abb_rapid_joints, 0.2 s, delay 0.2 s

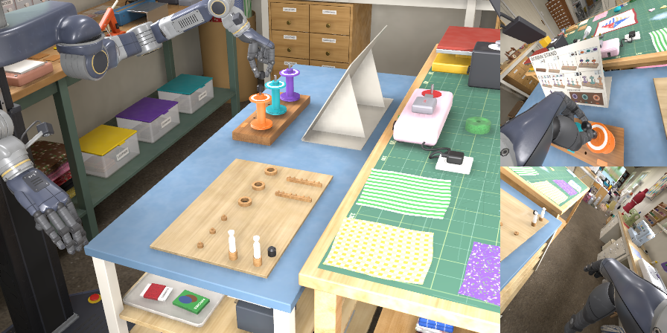R joints 43 49 -35 118 35 -115 18, 457 -257 173, 0 0 -100, 100 0 0, 96, tips 15 -12 123, 21 106 124, 4 106 125, -13 107 122, -28 104 102. L joints 96 86 -66 83 74 -79 32, 413 592 214, 8 -16 -98, -72 -69 5, 6, tips 15 -31 124, 16 -59 125, 6 -45 63, -10 -42 56, -22 -41 51. Torso joints 528. Base. Camera 1282 -827 808, -48 73 -48, 85 53 -5
T_ROB_R: MoveAbsJ [43.2,48.7,-34.5,118.1,34.7,-115.0,17.9], vmax, fine, tool0;
T_ROB_R: g_MoveTo 96.0;
T_ROB_R: Set_thumb [15.0,-11.9,123.1];
T_ROB_R: Set_index [21.1,105.6,124.2];
T_ROB_R: Set_middle [4.0,106.2,125.3];
T_ROB_R: Set_ring [-12.5,106.7,121.6];
T_ROB_R: Set_little [-28.2,104.4,102.2];
T_ROB_L: MoveAbsJ [95.7,86.0,-65.7,83.2,73.8,-79.4,31.7], vmax, fine, tool0;
T_ROB_L: g_MoveTo 6.2;
T_ROB_L: Set_thumb [15.4,-31.0,124.4];
T_ROB_L: Set_index [15.7,-59.0,125.3];
T_ROB_L: Set_middle [6.1,-45.4,62.7];
T_ROB_L: Set_ring [-10.0,-42.2,56.0];
T_ROB_L: Set_little [-21.6,-41.3,51.1];
Set_torso [528.2];
Set_base [0.0,0.0,0.0];

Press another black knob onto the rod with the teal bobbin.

T_ROB_R: MoveAbsJ [43.2,48.8,-34.5,118.0,34.8,-115.1,18.0], vmax, fine, tool0;
T_ROB_L: MoveAbsJ [93.2,87.1,-64.5,61.4,77.4,-75.5,12.7], vmax, fine, tool0;
T_ROB_L: g_MoveTo 0.0;
T_ROB_L: Set_thumb [17.0,-46.1,120.1];
T_ROB_L: Set_index [17.5,-45.9,120.7];
T_ROB_L: Set_middle [6.1,-45.4,62.5];
T_ROB_L: Set_ring [-10.4,-41.7,56.5];
T_ROB_L: Set_little [-20.9,-40.4,51.8];
Set_torso [527.3];
